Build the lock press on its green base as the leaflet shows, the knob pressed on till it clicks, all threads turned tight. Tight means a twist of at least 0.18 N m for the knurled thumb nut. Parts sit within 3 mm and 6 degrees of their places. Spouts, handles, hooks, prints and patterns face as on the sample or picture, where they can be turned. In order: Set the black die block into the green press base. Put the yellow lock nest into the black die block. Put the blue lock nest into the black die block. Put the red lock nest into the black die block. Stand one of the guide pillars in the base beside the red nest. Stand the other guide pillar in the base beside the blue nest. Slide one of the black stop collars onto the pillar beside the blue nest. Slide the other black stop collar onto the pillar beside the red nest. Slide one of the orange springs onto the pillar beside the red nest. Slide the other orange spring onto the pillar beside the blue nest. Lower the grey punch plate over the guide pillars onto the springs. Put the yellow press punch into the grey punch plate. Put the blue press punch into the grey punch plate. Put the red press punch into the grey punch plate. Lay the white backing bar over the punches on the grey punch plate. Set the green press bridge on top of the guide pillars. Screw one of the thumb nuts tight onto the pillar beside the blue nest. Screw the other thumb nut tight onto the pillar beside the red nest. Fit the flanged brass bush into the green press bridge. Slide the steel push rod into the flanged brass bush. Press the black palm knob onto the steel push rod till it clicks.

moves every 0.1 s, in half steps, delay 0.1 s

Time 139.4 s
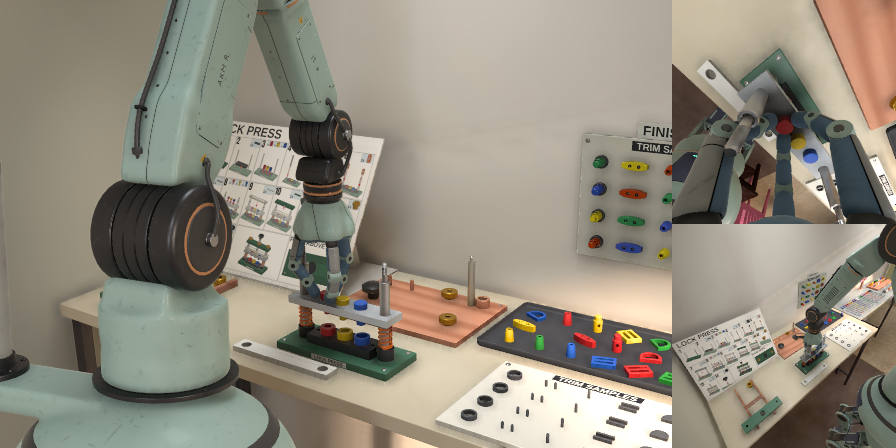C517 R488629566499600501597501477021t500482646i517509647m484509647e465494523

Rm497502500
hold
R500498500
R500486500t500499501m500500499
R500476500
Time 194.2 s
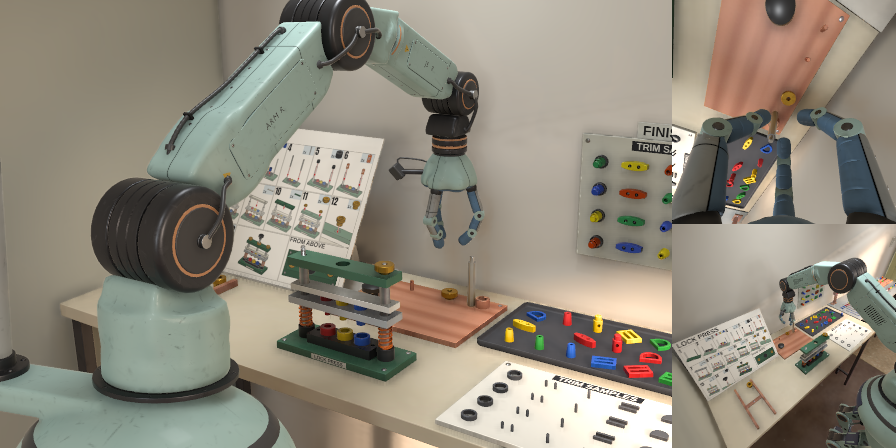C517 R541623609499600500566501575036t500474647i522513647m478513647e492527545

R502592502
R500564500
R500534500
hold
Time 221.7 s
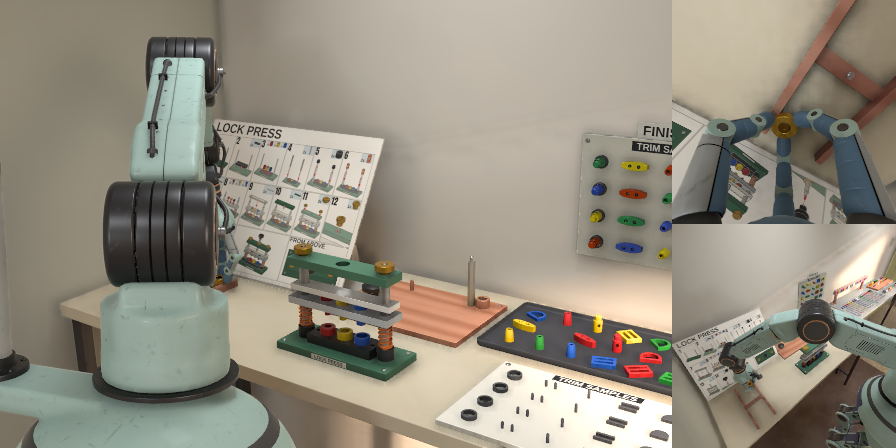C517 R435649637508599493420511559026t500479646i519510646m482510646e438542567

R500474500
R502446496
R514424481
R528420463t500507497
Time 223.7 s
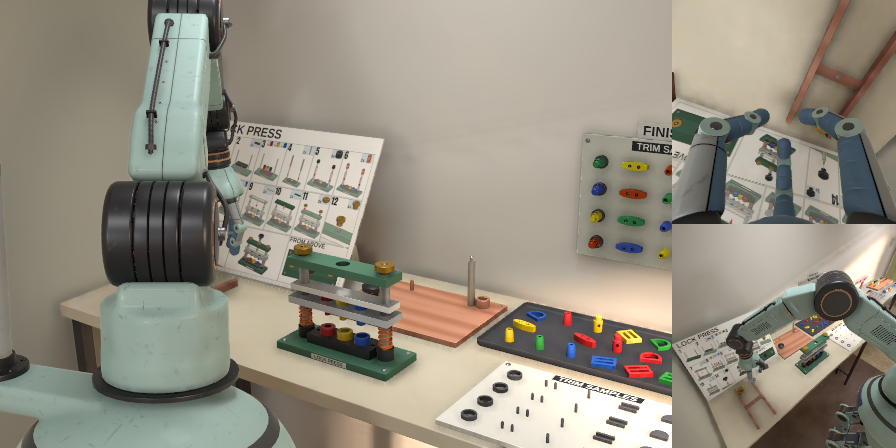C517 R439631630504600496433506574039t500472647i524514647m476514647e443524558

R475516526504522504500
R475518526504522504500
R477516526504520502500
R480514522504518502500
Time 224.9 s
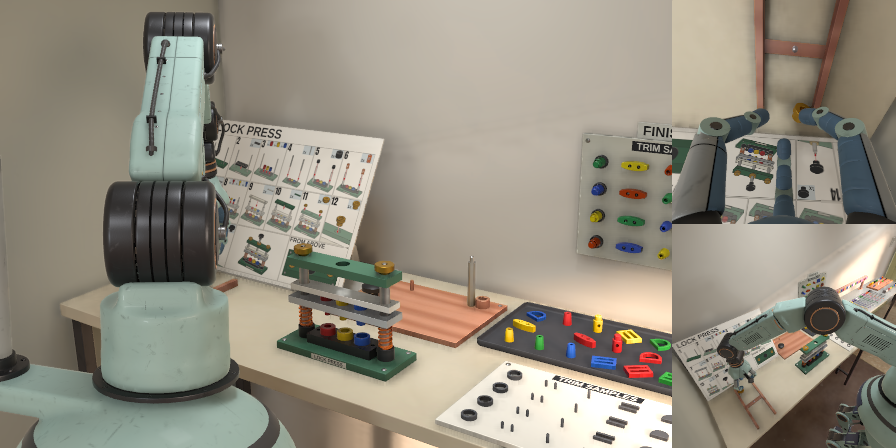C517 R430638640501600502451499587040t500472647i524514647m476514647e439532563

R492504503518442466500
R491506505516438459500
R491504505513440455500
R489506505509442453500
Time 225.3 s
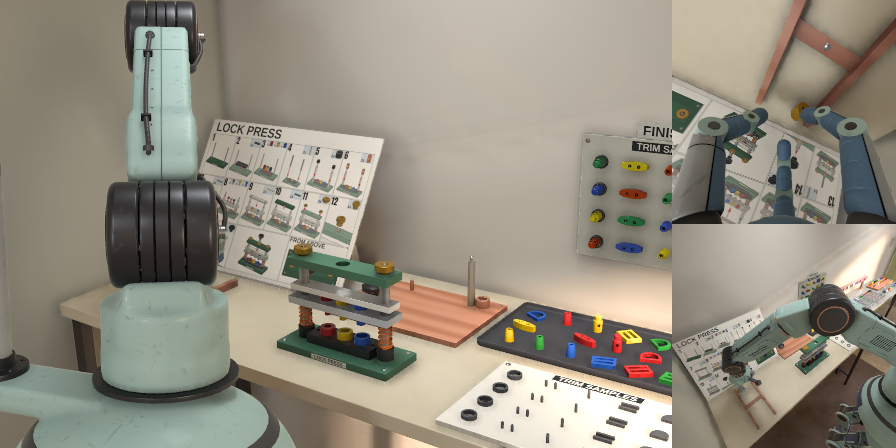C517 R430638641521596518421506560043t500470647i526515647m474515647e432528560

R489506505505444450500
R491506505503448448500
R491506505500448444500
R491506507498452443500
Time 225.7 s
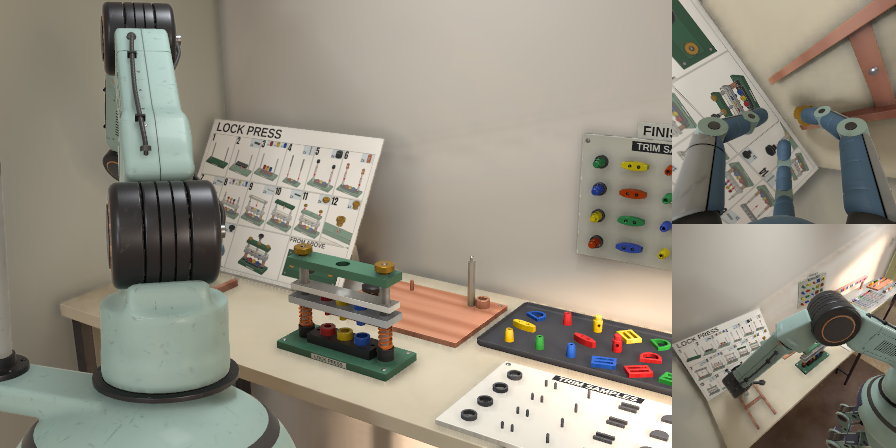C517 R428640642542583536410536523044t500470647i526515647m474515647e424529559

R491506507496456443500
R491504505495466451500
R494504501496478463500
R498502500498488478500
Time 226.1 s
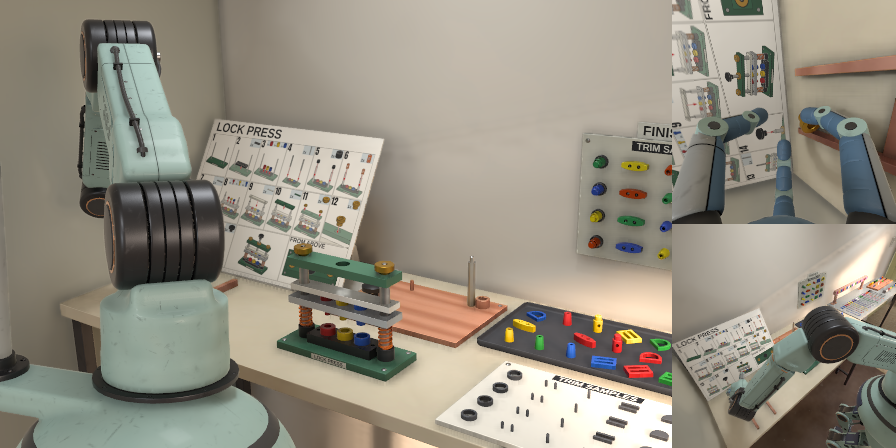C517 R427640644558565550428569494044t500470647i526515647m474515647e417535560

hold
hold
hold
R500518500
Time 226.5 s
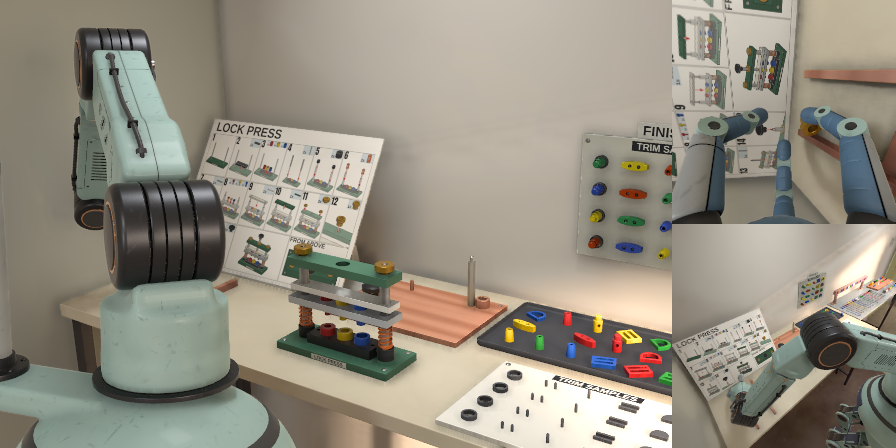C517 R427641644561559552436576489044t500470647i526515647m474515647e415537560

R500534498498502502500
R500536498
R500530500500500500500
R500518500
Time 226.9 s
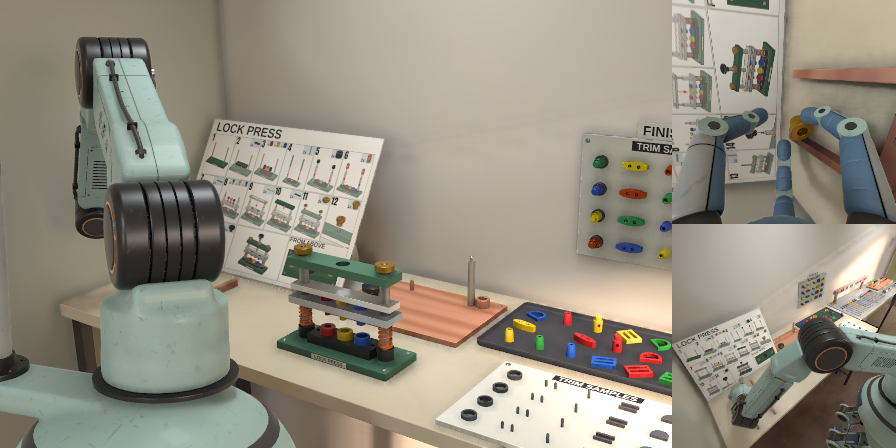C517 R427646644561560551435575489044t500470647i526515647m474515647e414541562

hold
hold
Rt500505501m505497500
Rt500504502i496498501
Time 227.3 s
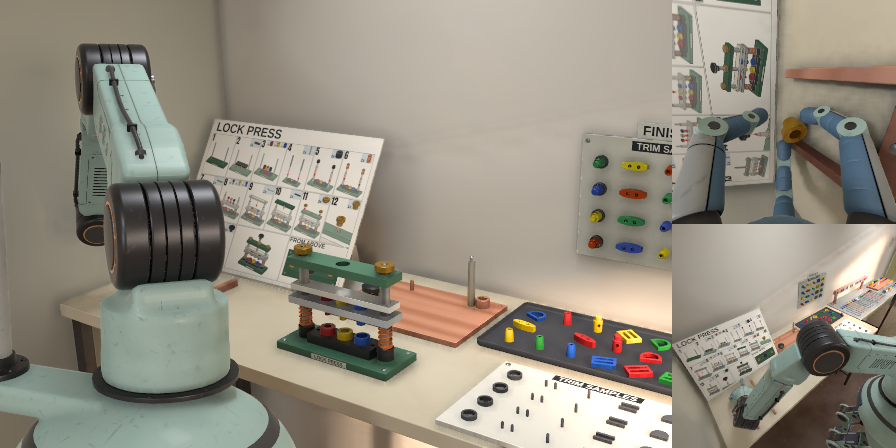C517 R427648644561560551435575489043t500471647i526515647m474515647e414543563

Rt500504502m505497500
Rt500505501m504497500
Rt500507500m504498499
Rt500508499m506497498
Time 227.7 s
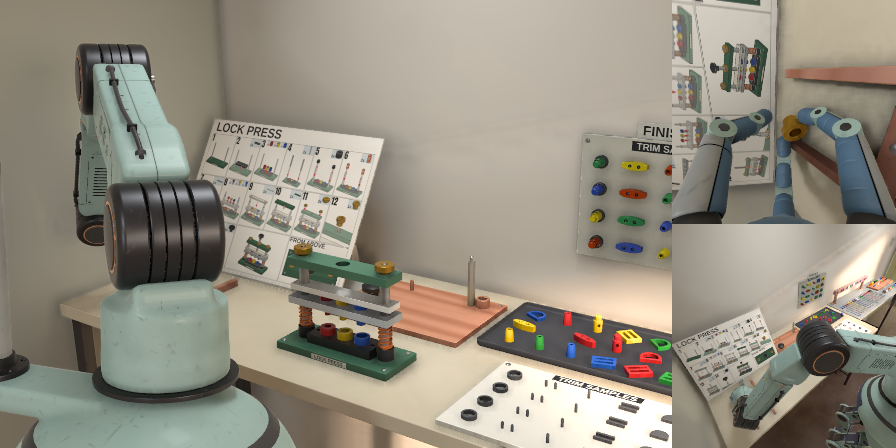C517 R427648644561560551435575489033t500477649i524513648m479511648e414543562

Rt500509498m508497497
Rt500508498m509497497
Rm508498497
Rm507500497
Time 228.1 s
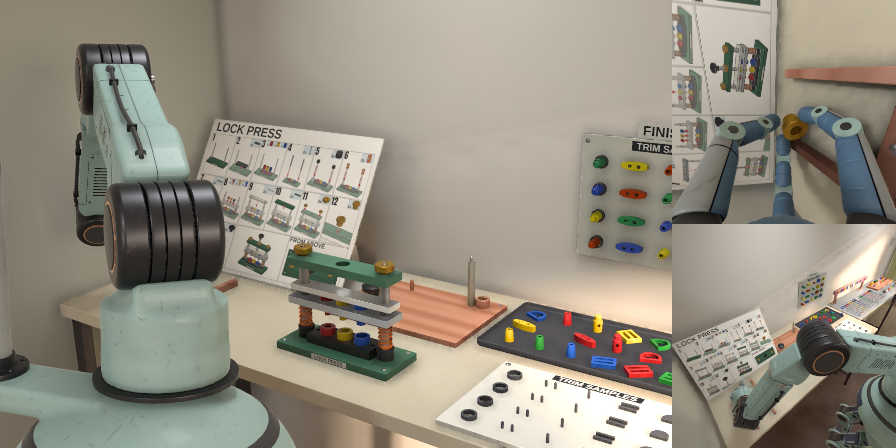C517 R427648644561560551435575489024t500487647i525513649m483509646e414543562

Rm505501498
hold
hold
R500498500
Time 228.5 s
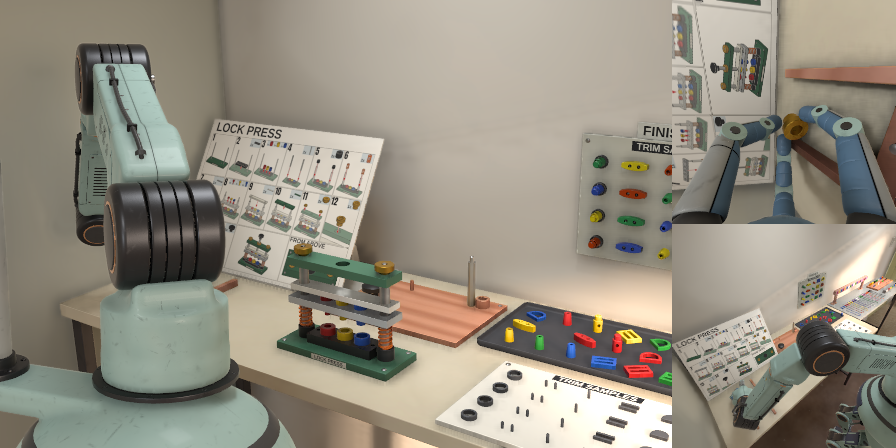C517 R427648644561560551435575489024t500489647i526513649m484509646e414543562

R500494500
R500490500
R500486500498500504500
R504486498491500513500
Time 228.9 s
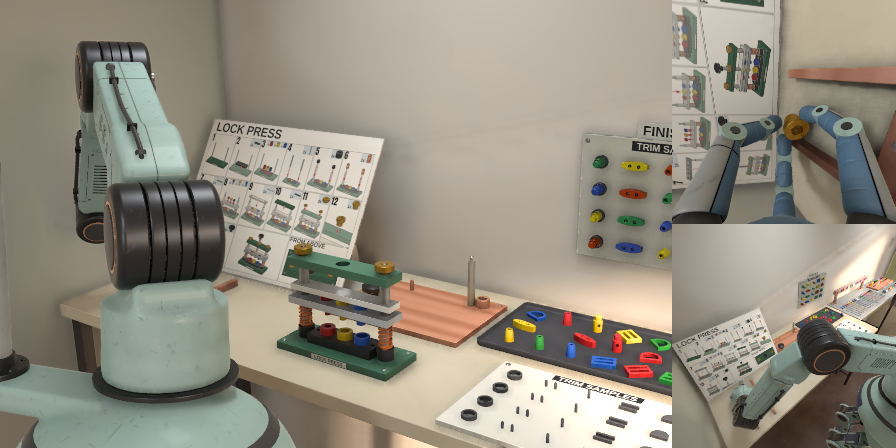C517 R427647644561560551435575489024t500489647i527514649m484510646e414542562

R506490499484500522500
R506494499479502528500
R506494499477502530500
R506496499477500530500
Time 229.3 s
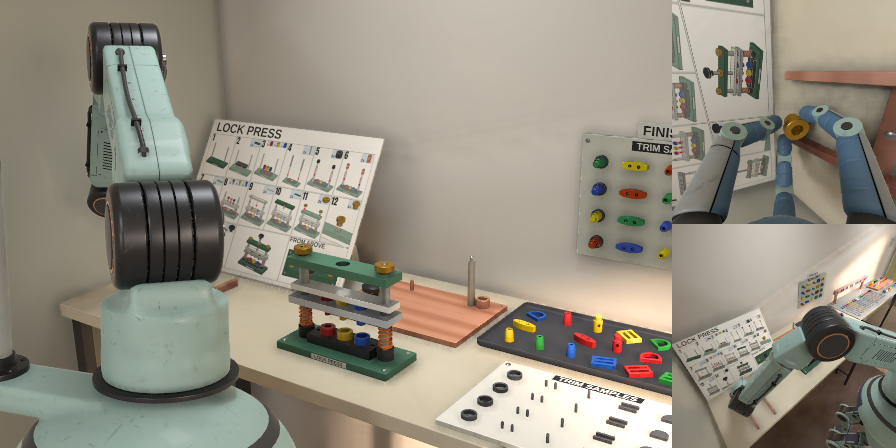C517 R427645643550575543423561481024t500489647i527514649m484510646e419536561

R508498499477500530500
R508498499477500530500
R506500499479500528500
R506502499479502530500
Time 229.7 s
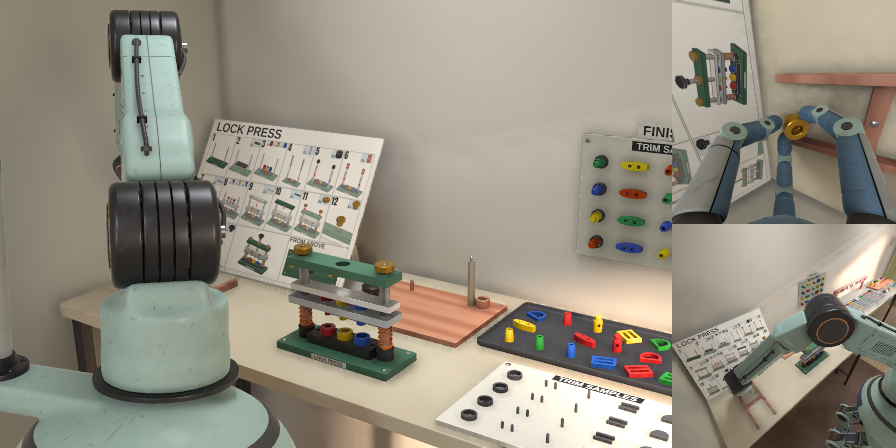C517 R428645643532590529412539473024t500489647i527514649m484510646e427532561

R506502497477502530500
R506502497477500530500
R506504499477500530500
R506506499477500530500
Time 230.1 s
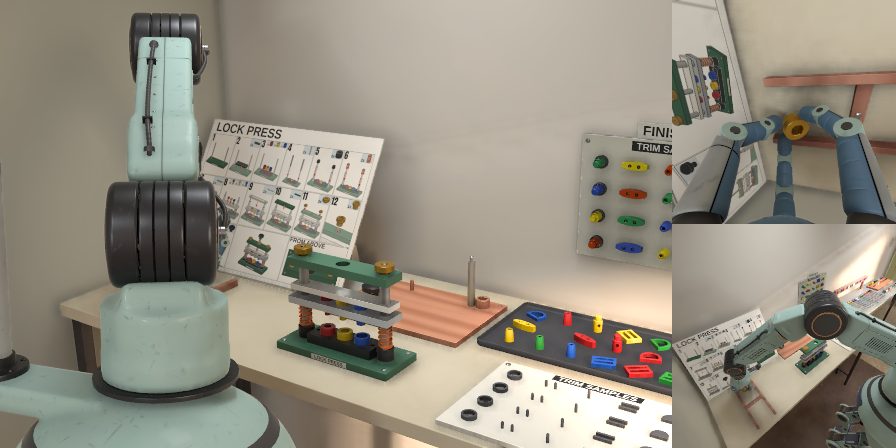C517 R429645642511598514406515470024t500489647i527514649m484510646e434533563

R504506496477500530500
R504506496479500530500
R506508497479502530500
R506508499477502530500
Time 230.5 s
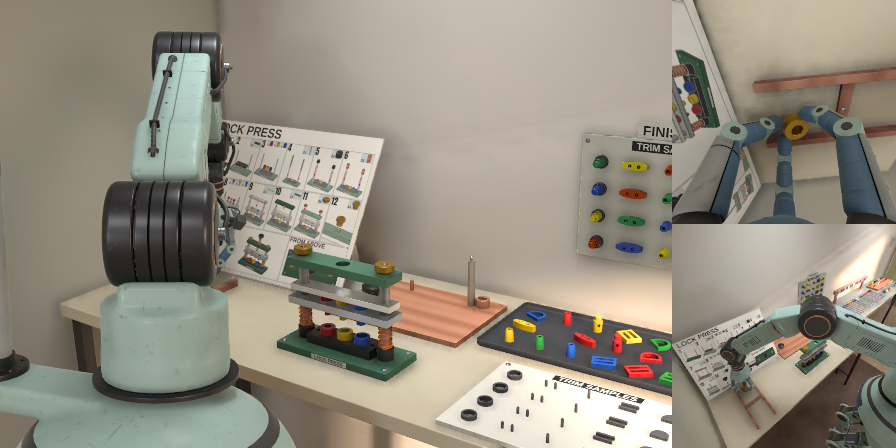C517 R430647641489599498405489470024t500489647i527514649m484510646e441540567

R504508498479500528500
R502504498488500517500
R502500498495500506500
hold
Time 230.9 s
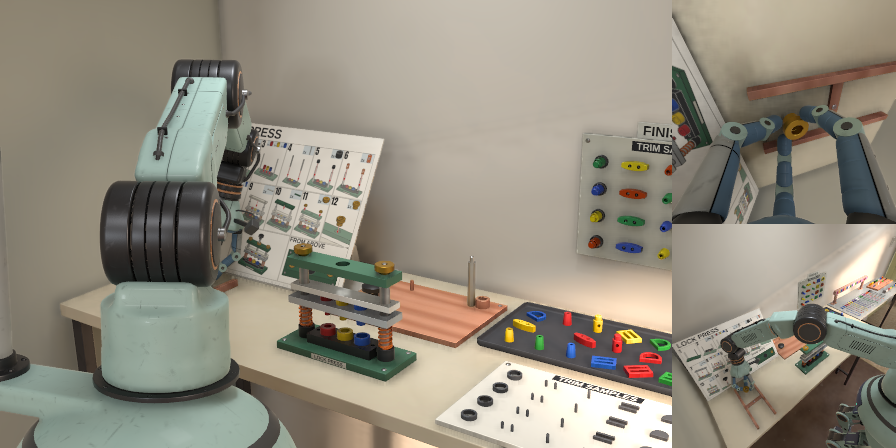C517 R430648641474595486408471473024t500489647i527514649m484510646e447550570

hold
R500506502500500504500
R500512502497500508500
R502512500
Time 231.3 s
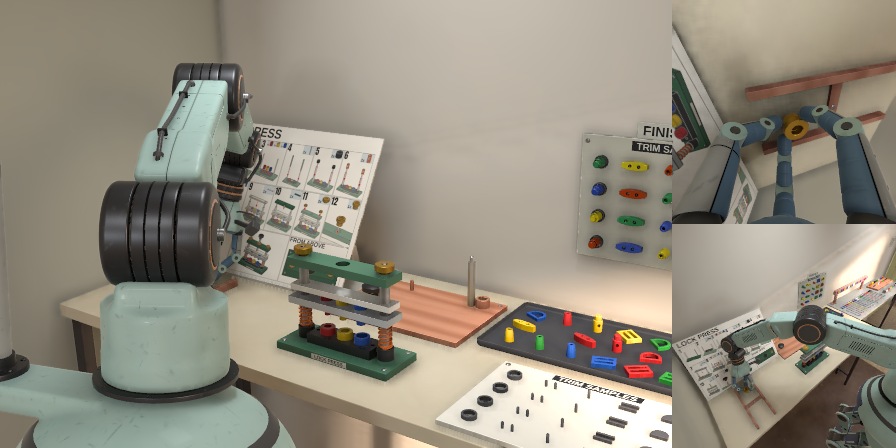C517 R430649641472595485409469473024t500489647i527514649m484510646e447552571

R502508500
R500504500
hold
hold
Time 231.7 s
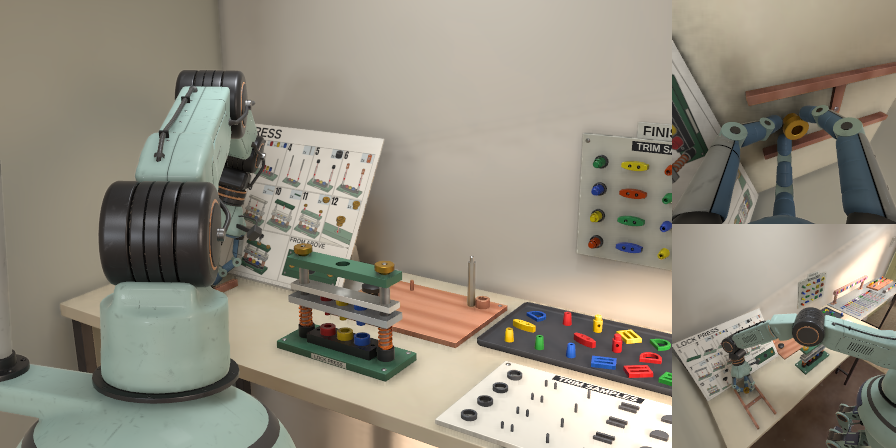C517 R430650641470594485409467474024t500489647i527514649m484510646e448555571

hold
Ri498500500m499500501
R498502500i499500500m501500500
R498500500503504494500t500498500i502501500m498501500
R496500498505508490500t500495500i504502499m497502499
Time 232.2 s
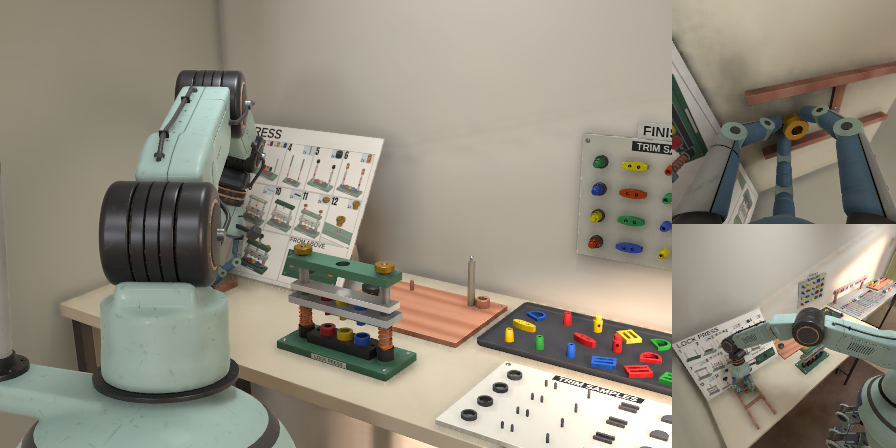C517 R430650641471594485409468474025t500489647i527514649m483510646e448555571

R494498495508510485500t500484500i508505499m490506500
R492496495508512481500t500482500i506504498m488507500
R492496495508512481500i499501499m493504501
R492496495508512479500i495498499m498501501
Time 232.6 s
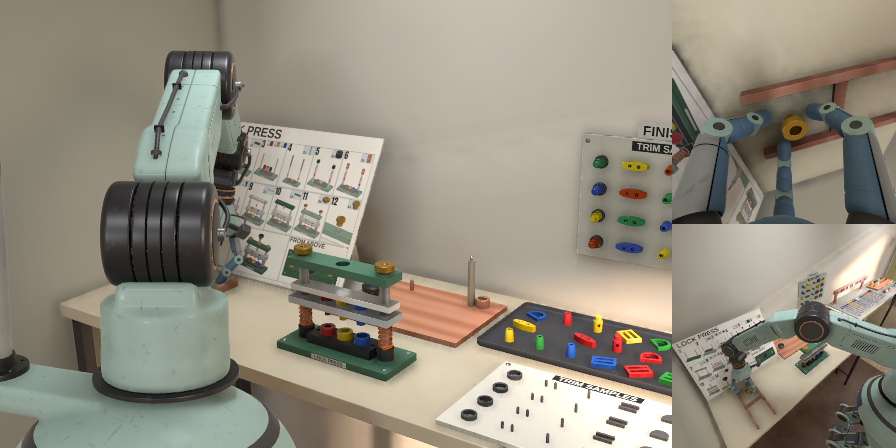C517 R429650640481598492404480480048t500472647i533518648m473516646e445547569

R491496493508512479500i494498499
R491498493508512481500
R490498495508510485500
R492498495505508490500
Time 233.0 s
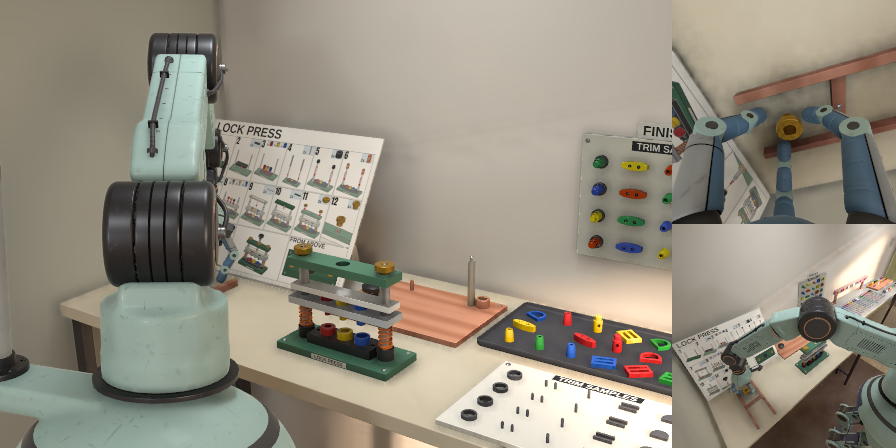C517 R427650639495600499401495488047t500469647i528516647m473516647e439540567

R496498498503504494500
hold
hold
R498500498498500500500t500505500i496497500m505497500
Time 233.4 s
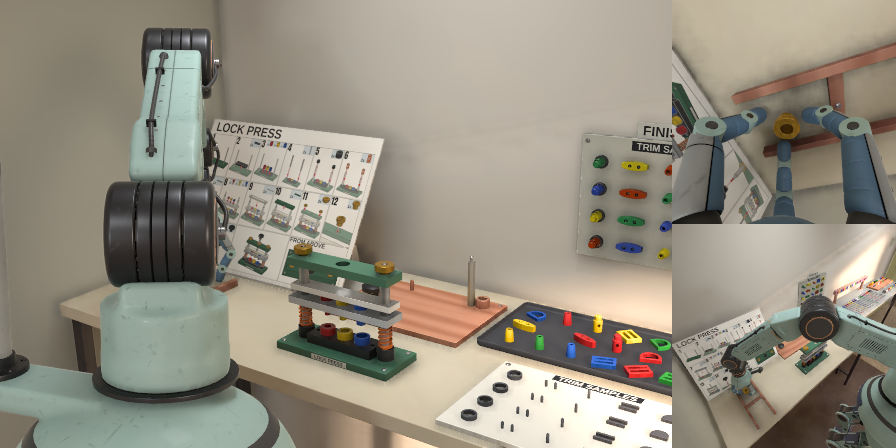C517 R427649638499600501400499490047t500469647i527516647m473516647e438538566

R496500496
R498500498498500500500t500505500i496497500m505497500
Rt500505500i495498500m505497500
Rt500505500i495498500m505497500
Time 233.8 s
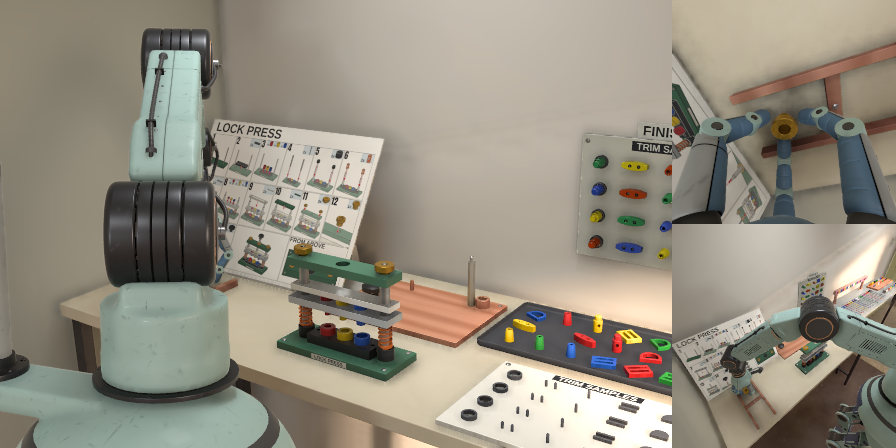C517 R426649638499600499400499490036t500474647i523513647m478513647e437539566

Rt500505500i495498500m505497500
Rt500505500i495497500m505497500
Rt500501500i498499499m502498499
Rt500505497i492495496m508495495
